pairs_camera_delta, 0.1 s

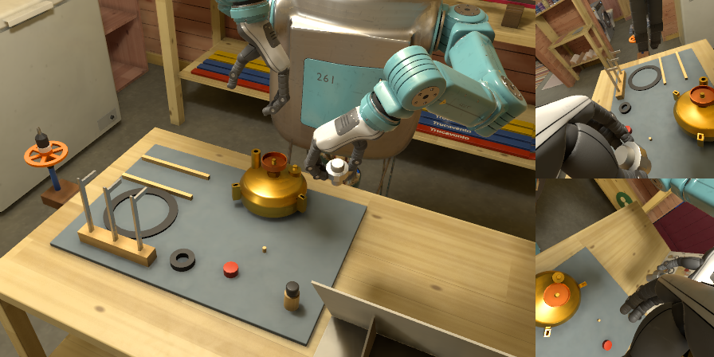R -29 -153 930, -41 70 58, 83 55 -9, 66, tips 15 6 125, 21 87 125, 4 87 125. L 118 -20 879, 9 60 79, 99 -14 -1, 33, tips 15 -21 124, 21 -69 125, 4 -70 125. Base. Camera 792, 1 -77 -64

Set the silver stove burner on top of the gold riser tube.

R: position x=+0 y=+8 z=+22 rotation rx=+13.1 ry=+11.6 rz=-3.5 index index_x=+0 index_y=+0 index_z=+0 middle middle_x=+0 middle_y=+0 middle_z=+0 | L: position x=+0 y=+0 z=+0 grip=-14 thumb thumb_x=+1 thumb_y=-12 thumb_z=-2 index index_x=+0 index_y=+7 index_z=-2 middle middle_x=+0 middle_y=+5 middle_z=-1 | base forward=+0 left=+0 turn_left=+0.0
